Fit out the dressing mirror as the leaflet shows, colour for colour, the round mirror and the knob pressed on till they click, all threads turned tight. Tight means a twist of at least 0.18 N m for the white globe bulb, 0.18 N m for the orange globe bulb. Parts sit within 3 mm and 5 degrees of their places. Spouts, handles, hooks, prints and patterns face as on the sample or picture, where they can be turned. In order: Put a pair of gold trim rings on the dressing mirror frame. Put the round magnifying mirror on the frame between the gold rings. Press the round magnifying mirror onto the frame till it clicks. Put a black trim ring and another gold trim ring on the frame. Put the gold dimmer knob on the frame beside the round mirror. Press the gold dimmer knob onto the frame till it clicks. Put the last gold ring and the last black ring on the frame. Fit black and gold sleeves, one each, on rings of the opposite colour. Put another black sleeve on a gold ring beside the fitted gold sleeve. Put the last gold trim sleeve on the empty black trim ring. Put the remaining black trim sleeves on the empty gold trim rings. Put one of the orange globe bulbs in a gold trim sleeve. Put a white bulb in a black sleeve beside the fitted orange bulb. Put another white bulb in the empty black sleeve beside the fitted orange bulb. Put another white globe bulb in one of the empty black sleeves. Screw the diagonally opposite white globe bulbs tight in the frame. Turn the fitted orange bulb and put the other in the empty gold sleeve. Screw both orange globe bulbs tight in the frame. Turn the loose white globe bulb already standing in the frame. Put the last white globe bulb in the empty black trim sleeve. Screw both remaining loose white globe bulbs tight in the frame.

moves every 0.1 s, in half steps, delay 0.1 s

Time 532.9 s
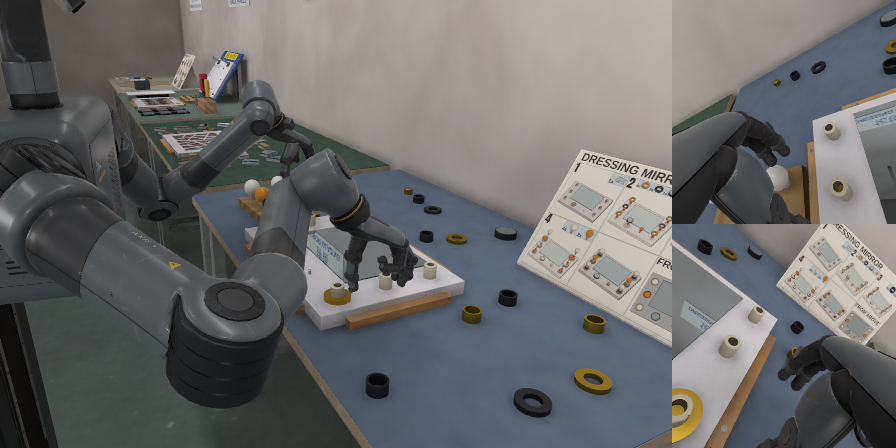C522 R523604442500600500592500539069t517504623i527589625m506589625r487540567e475569344 L482589561499600500433499426068t517496624i527411625m506411625r487460567e400599544

R517494480 L543446540499520498500
L531462529502514499500
L516482514502508499500
L505494505
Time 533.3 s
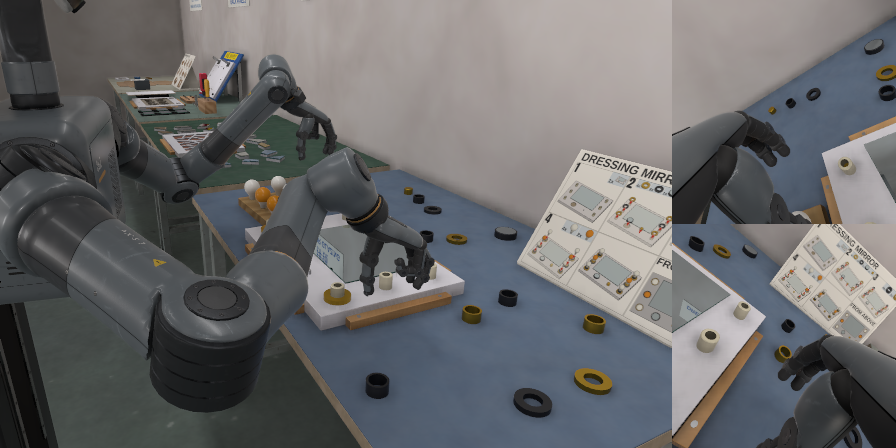C522 R526603438500600500591500541069t517504623i527589625m506589625r487540567e475568342 L491578569499600500423500436068t517496624i527411625m506411625r487460567e407592548

hold
hold
R500498500 L500498500e493494504
R500488500e501488502 L500490500e495486504
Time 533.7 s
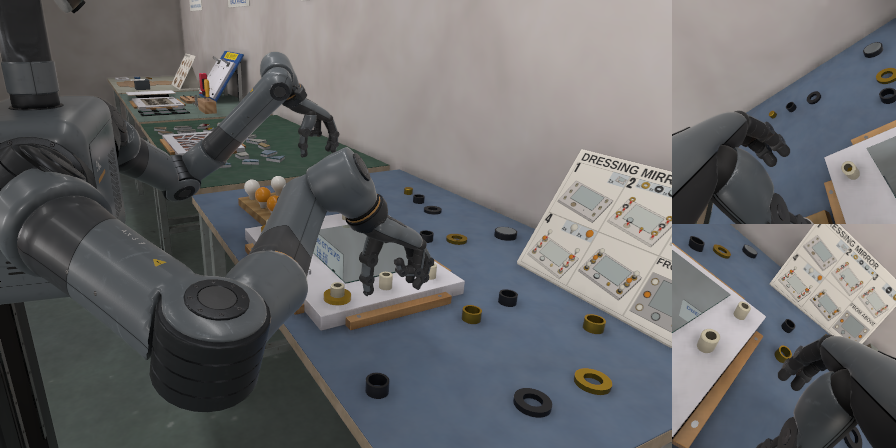C522 R526603439500600500591500541069t517504623i527589625m506589625r487540567e475568342 L491578569500600500423500436068t517496624i527411625m506411625r487460567e406591548

R500476500e500476500 L498478501e498476501
R500464500e500464500 L498464501e500466500
R500454500e501458502 L498454499e502458501
R498448501e502456501 L499448498e504454501
